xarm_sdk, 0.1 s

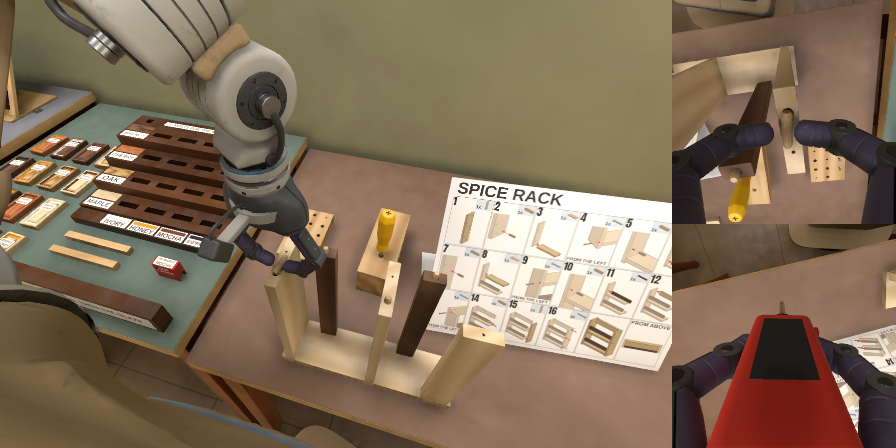R 329 -262 294, 0 0 -100, 0 100 0, 34, tips 0 -27 145, 0 24 146. L 253 225 272, 0 0 -100, -15 99 0, 13, tips 0 15 130, 0 -14 131. Base. Camera 87 40 617, 57 35 -74, 52 -86 0
right.set_servo_cartesian([329.4, -262.0, 294.4, -179.9, -0.1, -180.0])
right.set_gripper_position(232)
right.move_thumb(0.0, -26.9, 144.8)
right.move_index(0.0, 24.2, 145.6)
left.set_servo_cartesian([252.7, 224.9, 271.5, -179.8, -0.1, -171.1])
left.set_gripper_position(88)
left.move_thumb(0.0, 15.2, 130.0)
left.move_index(0.0, -14.5, 130.6)
base.move(0.0, 0.0, 0.0)

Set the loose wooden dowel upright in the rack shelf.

right.set_servo_cartesian([329.4, -262.0, 295.3, -180.0, 0.0, -180.0])
right.set_gripper_position(131)
right.move_thumb(0.0, 12.3, 125.7)
right.move_index(0.0, -27.7, 108.6)
left.set_servo_cartesian([252.9, 223.5, 271.2, -179.8, -0.2, -171.1])
left.set_gripper_position(90)
left.move_thumb(0.0, 15.3, 130.1)
left.move_index(0.0, -14.7, 130.3)
